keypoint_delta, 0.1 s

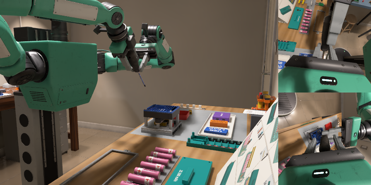R -30 19 918, 30 71 64, 31 -70 64, 60. L -8 47 943, -31 70 -64, -90 0 44, 26. Base. Camera 309, 0 15 99, 100 1 0

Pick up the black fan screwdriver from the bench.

R500501499 L499500499524501489478501511 B500500500
